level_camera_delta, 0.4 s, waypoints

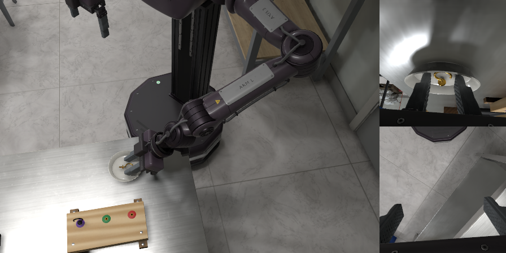R -242 681 757, 0 100 0, 77 0 -63, 110. L -130 927 447, -68 73 -8, 11 0 -99, 32. Camera 946, 4 85 53, 100 -5 0

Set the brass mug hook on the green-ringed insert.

R500500500500500500500 L500500501500500500495
